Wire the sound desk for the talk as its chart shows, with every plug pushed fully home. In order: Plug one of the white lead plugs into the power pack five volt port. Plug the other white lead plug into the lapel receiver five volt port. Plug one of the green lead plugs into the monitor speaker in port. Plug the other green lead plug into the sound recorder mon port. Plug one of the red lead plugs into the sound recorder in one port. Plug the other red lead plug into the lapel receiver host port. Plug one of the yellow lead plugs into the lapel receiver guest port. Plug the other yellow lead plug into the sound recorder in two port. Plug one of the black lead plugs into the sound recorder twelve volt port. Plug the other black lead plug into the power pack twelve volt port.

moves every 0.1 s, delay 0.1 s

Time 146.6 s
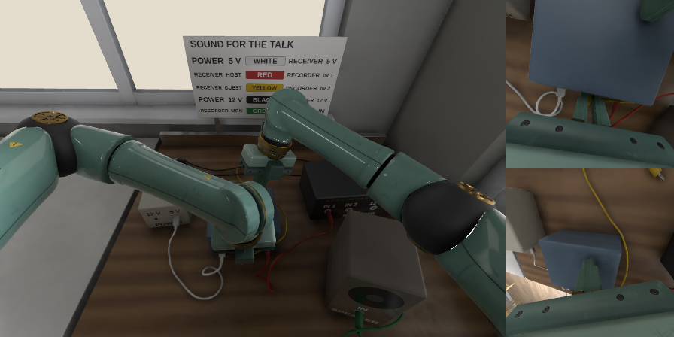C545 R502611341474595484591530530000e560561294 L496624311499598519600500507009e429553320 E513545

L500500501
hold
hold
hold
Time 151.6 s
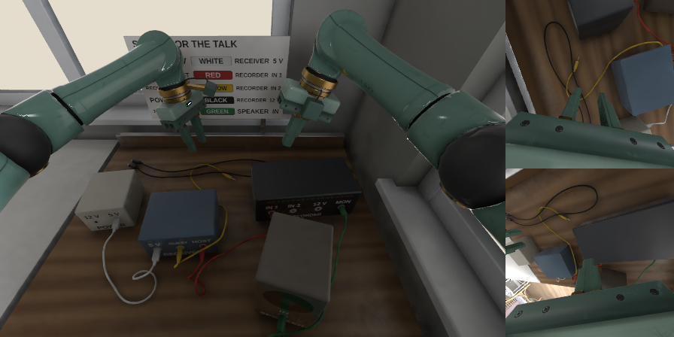C545 R520584357468594491595532502000e561542295 L465596370519598490456499410032e412552315 E513545

hold
hold
hold
hold
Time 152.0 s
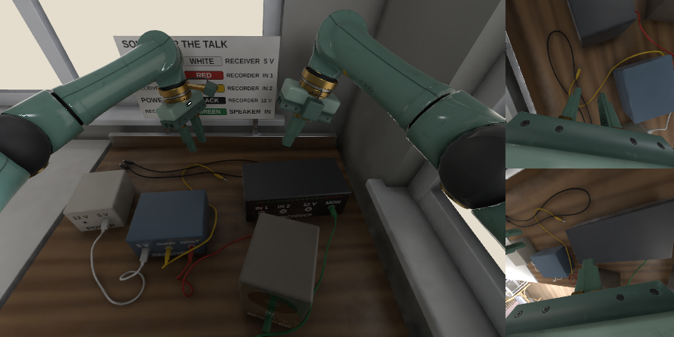C545 R520584357469594491595532502000e564542296 L465596370519598490457500410032e415552316 E513545

hold
hold
hold
R500501499 L500501499
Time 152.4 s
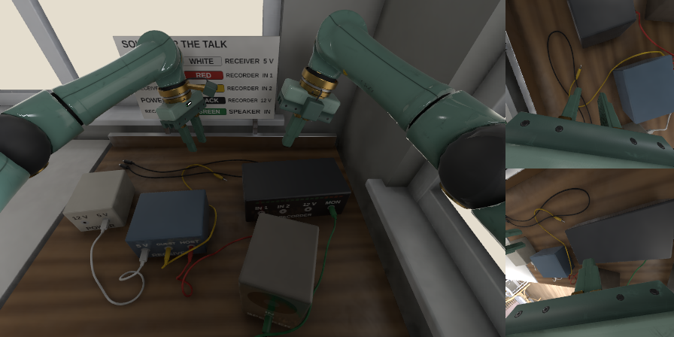C545 R520584357469594491595532502000e564542295 L465596370519598490456500410032e415552316 E513545

R501508500e501513502 L500508500e500509502
R501517500499500500500e503526505 L500517500e498520503
R500525501e507534507 L500524500499500500500e496527505
R500524501e511533507 L500523501e495526506
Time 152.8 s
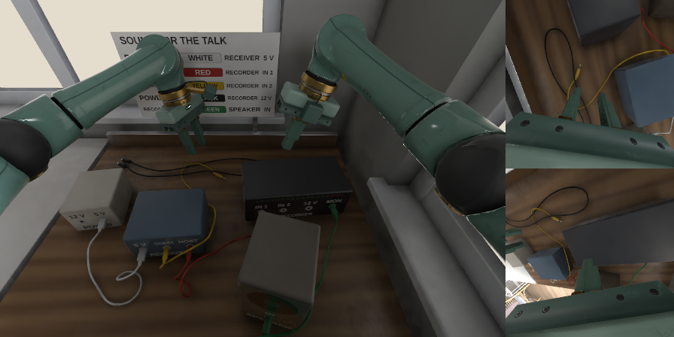C545 R520585355468594490595532501000e564543295 L465598368519598490456499410032e414552315 E513545

R500517499e512528507 L500517500e494522505
R499508498501500500500e510517505 L500509498501500500500e494514503
R500501498e506505502 L500501498
hold
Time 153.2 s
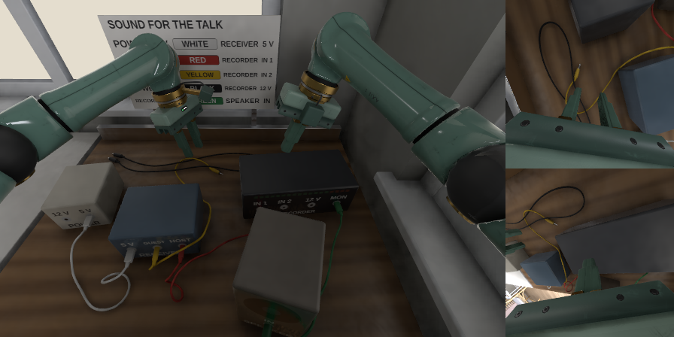C545 R519584351469595491595532502000e568546293 L464596364519598490457499410032e411553312 E513545

R500499498
hold
hold
R509502503501499500500 L508506500
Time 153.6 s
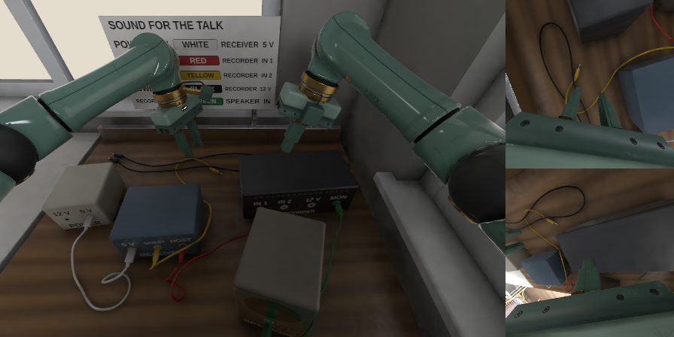C545 R519584351469594490595532502000e568546293 L464596364519598490457499410032e411553312 E513545

R519503507502497501500 L516512500500501500488
R525505510503493503500 L525521501500504500500
R525506511505488504500 L529526501501507500491
R525508510507485504500 L528529500501508500500
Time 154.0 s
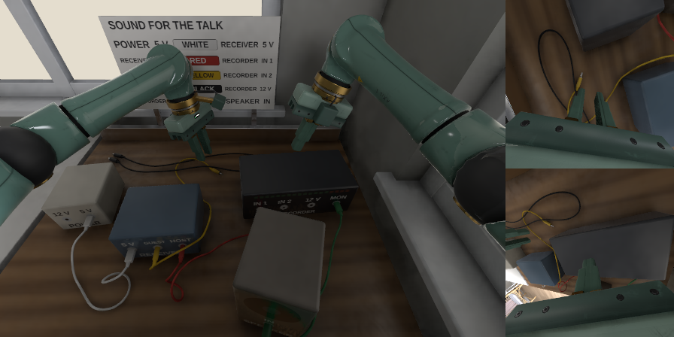C545 R528586355466594491593535512000e570547293 L473604365519598489452499412017e418557314 E513545

R524510510508484504500 L524529500501508500500
R522513509508485503500 L516525500
R517515507508487503500 L508519500501502500500
R511516504505492502500 L502509500
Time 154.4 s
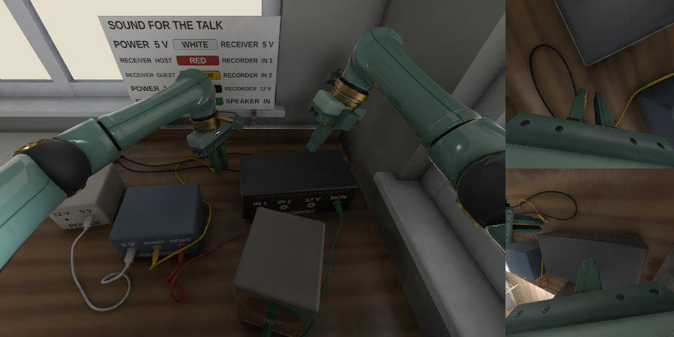C545 R537591359463593494586537536000e572550292 L480614365518598488445500416017e425563315 E513545

R506517502503496501500
R502511501 L500499500
hold
hold
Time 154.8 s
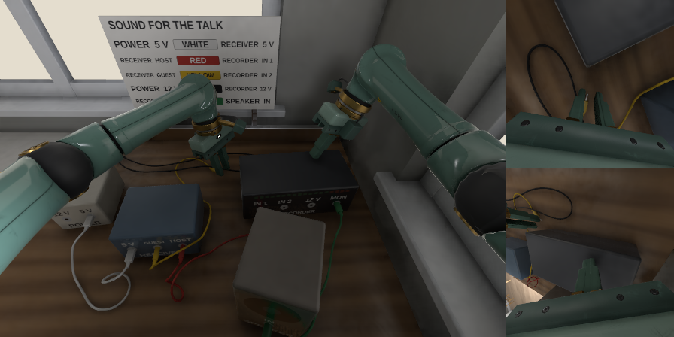C545 R539596360462592494584537540000e572552292 L481615365518598489445500416017e426563315 E513545

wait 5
L501500500
L501503500500499501500
L500505500
L500505501500499500500
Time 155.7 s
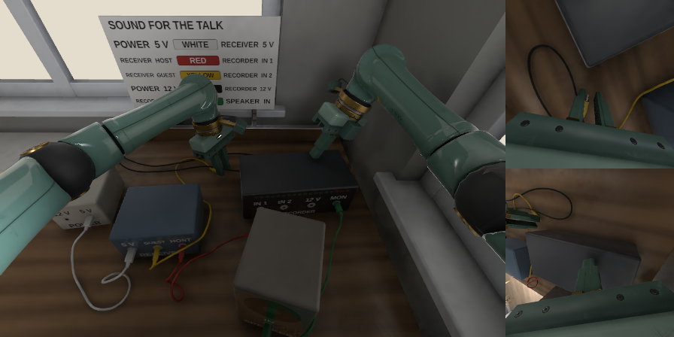C545 R539596360462592494584537540000e572552292 L481616365517598489446500416017e426563315 E513545

L500505501500499500500
L500505500
L500505499
L500505499
